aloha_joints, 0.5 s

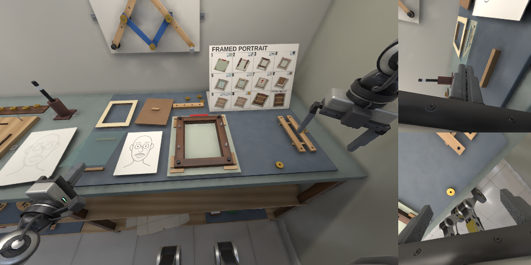R joints 96 83 -90 119 -87 94 -109, 349 -361 174, 0 0 -100, -57 -82 0, 110. L joints 17 88 -83 128 -64 -63 44, 358 351 66, 97 0 -22, -22 0 -97, 0. Torso joints 400. Base. Head -3 48. Camera 119 -5 471, 67 -4 -74, -6 -100 0
[0.295, 1.545, -1.449, 2.240, -1.125, -1.092, 0.762, 0.00, 1.670, 1.451, -1.571, 2.080, -1.512, 1.648, -1.897, 1.00, 0.400, 0.000, 0.000, 0.000, -0.060, 0.837]

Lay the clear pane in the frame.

[0.472, 1.405, -1.329, 2.386, -0.673, -1.060, 0.326, 0.00, 1.670, 1.451, -1.571, 2.080, -1.512, 1.648, -1.898, 1.00, 0.399, 0.000, 0.000, 0.000, -0.060, 0.837]
